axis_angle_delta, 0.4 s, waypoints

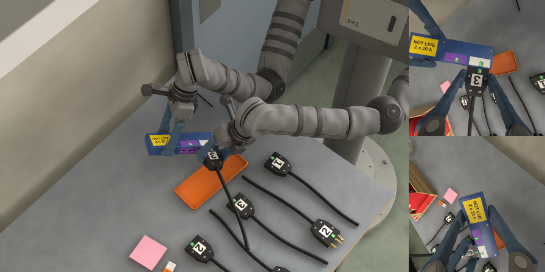R 660 -341 206, 42 -13 -90, -70 -67 -24, 58. L 619 -221 172, 11 -42 -90, -65 65 -39, 53. Camera 1391 234 1747, -44 -27 -85, -49 87 -3

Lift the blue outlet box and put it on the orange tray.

right position: -0.4 0.5 -0.3; rotation: -0.27 0.23 0.94 3.6; gripper: 4.6
left position: 1.0 -0.1 0.7; rotation: 0.45 -0.36 -0.82 3.7; gripper: 4.4
